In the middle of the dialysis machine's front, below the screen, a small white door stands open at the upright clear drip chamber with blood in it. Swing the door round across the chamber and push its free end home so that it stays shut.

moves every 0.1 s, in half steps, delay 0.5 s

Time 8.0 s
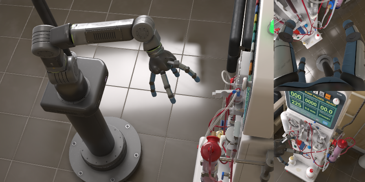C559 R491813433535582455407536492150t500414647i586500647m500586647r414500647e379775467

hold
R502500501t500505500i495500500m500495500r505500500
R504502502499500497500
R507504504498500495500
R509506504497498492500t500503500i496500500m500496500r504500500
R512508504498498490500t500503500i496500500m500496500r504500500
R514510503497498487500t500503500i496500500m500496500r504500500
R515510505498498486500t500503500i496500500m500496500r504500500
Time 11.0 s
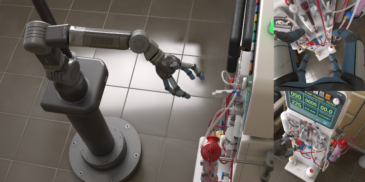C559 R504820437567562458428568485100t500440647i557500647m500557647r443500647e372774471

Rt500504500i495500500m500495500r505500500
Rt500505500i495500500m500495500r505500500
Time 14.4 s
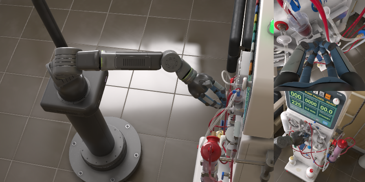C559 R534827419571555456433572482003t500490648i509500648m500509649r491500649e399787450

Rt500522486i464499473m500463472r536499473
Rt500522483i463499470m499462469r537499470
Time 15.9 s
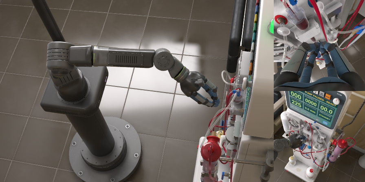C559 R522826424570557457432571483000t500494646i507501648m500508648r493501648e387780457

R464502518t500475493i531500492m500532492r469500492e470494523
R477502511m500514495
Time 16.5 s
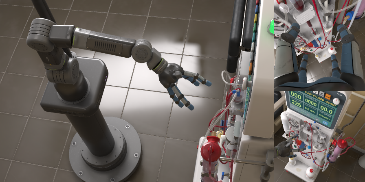C559 R505826432568561459429569485145t500418648i579500650m500579650r421500650e374773474

R500498500t500501500
hold
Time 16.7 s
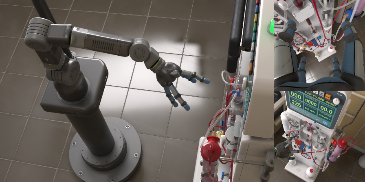C559 R504826433567561459429568485150t500414647i585500648m500585647r415500648e373773473

hold
R500500500
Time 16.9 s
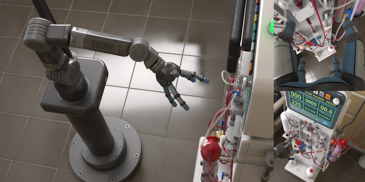C559 R504826433567561459428568485150t500413647i586500647m500586647r414500647e373773473

hold
hold
hold
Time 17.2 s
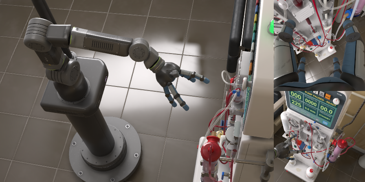C559 R504826433567561459428568485150t500414647i586500647m500586647r414500647e372773473

hold
hold
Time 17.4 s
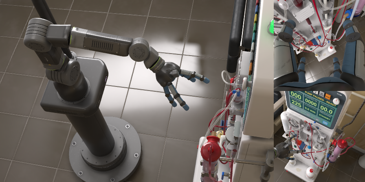C559 R504826433567561459428568485150t500414647i586500647m500586647r414500647e372773473

hold
hold
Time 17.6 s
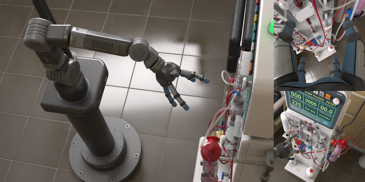C559 R504826433567561459428568485150t500414647i586500647m500586647r414500647e372773473

hold
hold
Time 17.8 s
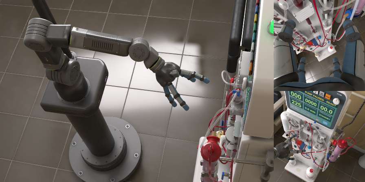C559 R504826433567561459428568485150t500414647i586500647m500586647r414500647e372773473

hold
hold
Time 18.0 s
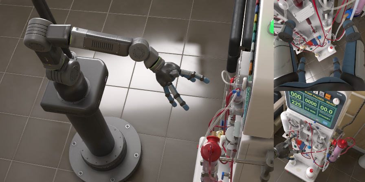C559 R504826433567561459428568485150t500414647i586500647m500586647r414500647e372773473

done
